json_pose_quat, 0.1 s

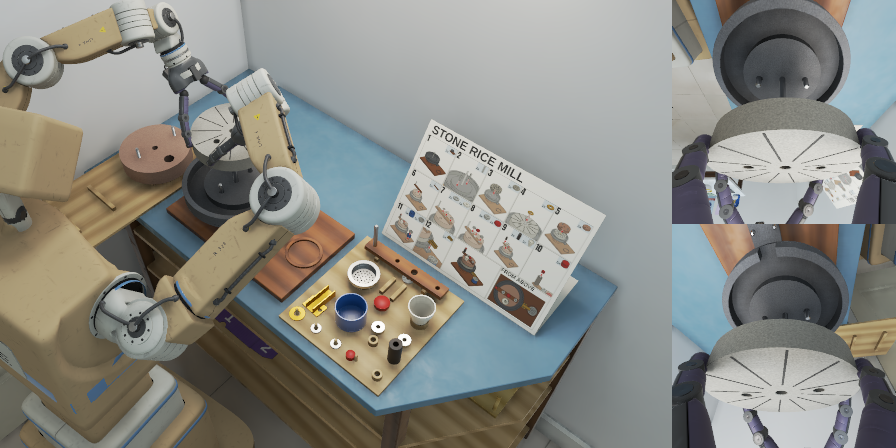R 485 -94 267, 18 48 -86, -93 38 2, 126, tips 0 -80 143, 0 77 145. L 509 10 269, -2 -52 -86, 100 -5 0, 126, tips 0 79 144, 0 -79 144. Base. Camera -250 -828 1229, 53 36 -77, 56 -83 0
{"right": {"position": [0.485, -0.094, 0.267], "rotation": [0.217, -0.536, 0.801, 0.155], "gripper": 0.126, "thumb": [0.000, -0.080, 0.143], "index": [0.000, 0.077, 0.145]}, "left": {"position": [0.509, 0.010, 0.269], "rotation": [0.186, 0.698, 0.664, -0.194], "gripper": 0.126, "thumb": [0.000, 0.079, 0.144], "index": [0.000, -0.079, 0.144]}, "base": [0.000, 0.000, 0.000]}

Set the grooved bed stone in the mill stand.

{"right": {"position": [0.486, -0.073, 0.267], "rotation": [0.215, -0.548, 0.794, 0.150], "thumb": [0.000, -0.041, 0.153], "index": [0.000, 0.022, 0.152]}, "left": {"position": [0.505, 0.009, 0.266], "rotation": [0.196, 0.687, 0.667, -0.211], "thumb": [0.000, 0.041, 0.152], "index": [0.000, -0.022, 0.152]}}
